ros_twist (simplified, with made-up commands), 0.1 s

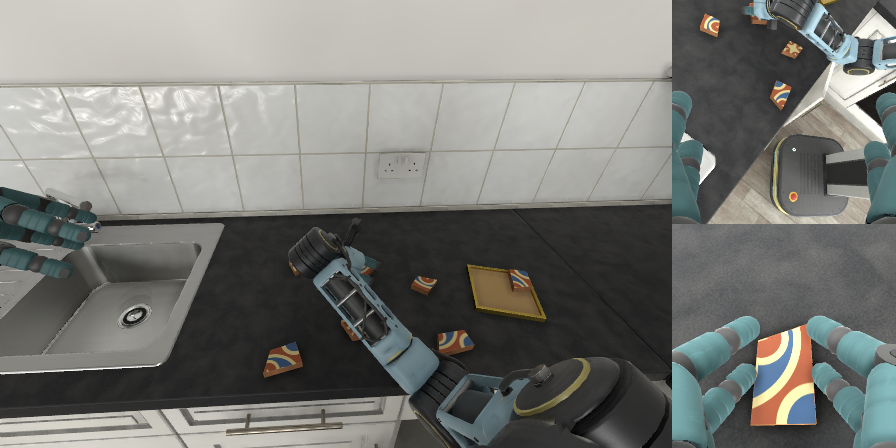R 506 -413 32, 22 -69 -69, -96 -29 0, 29, tips 19 -23 131, 19 22 131, -19 27 132, -19 -27 132. L 518 23 310, -21 -75 -63, -94 -3 34, 112, tips 19 66 131, 19 -66 131, -19 -66 131, -19 66 131. Base. Camera 124 -53 520, 65 -49 -58, -60 -80 0

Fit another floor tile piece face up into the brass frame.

right_twist: {linear: {x: 0.001, y: 0.005, z: 0.017}, angular: {x: 0.00, y: 0.00, z: 0.00}}
right_gripper: {position: 0.033}
right_thumb: {thumb_x: 0.000, thumb_y: -0.017, thumb_z: -0.001}
right_index: {index_x: 0.000, index_y: 0.023, index_z: -0.002}
right_middle: {middle_x: 0.000, middle_y: 0.000, middle_z: 0.000}
right_ring: {ring_x: 0.000, ring_y: -0.020, ring_z: 0.000}
left_twist: {linear: {x: 0.000, y: 0.000, z: 0.000}, angular: {x: 0.00, y: 0.00, z: 0.00}}
left_gripper: {position: 0.112}
left_thumb: {thumb_x: 0.000, thumb_y: 0.000, thumb_z: 0.000}
left_index: {index_x: 0.000, index_y: 0.000, index_z: 0.000}
left_middle: {middle_x: 0.000, middle_y: 0.000, middle_z: 0.000}
left_ring: {ring_x: 0.000, ring_y: 0.000, ring_z: 0.000}
cmd_vel: {linear: {x: 0.000, y: 0.000}, angular: {z: 0.00}}
